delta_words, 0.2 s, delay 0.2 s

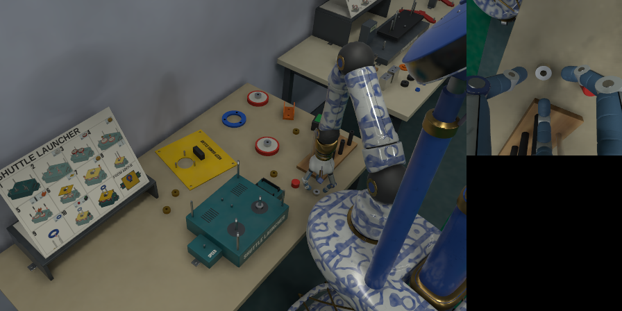R 309 1230 1102, -1 100 -1, -74 0 67, 49, tips 0 -33 146, 29 16 147, -28 16 146. Base. Camera 2022, 0 70 71, 100 0 0

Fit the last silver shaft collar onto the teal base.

R right 1 down 28 cw 1 tipright 1 close 11t500506500i493497500m504498500 B500500500
